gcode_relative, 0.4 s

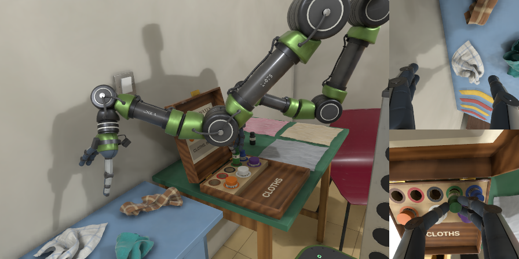R 417 147 883, 0 0 -100, 18 -98 0, 13, tips 0 -16 145, 12 15 146, -12 14 147. L 532 686 973, 33 34 -88, -94 6 -33, 126, tips 0 75 145, 12 -74 147, -12 -74 147. Base. Camera -220 948 1357, 69 -63 -34, -70 -71 -10

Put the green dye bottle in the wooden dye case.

T1 G91 G1 X0.0 Y0.6 Z-2.6 A-1.6 B0.1 C0.0 S0.0
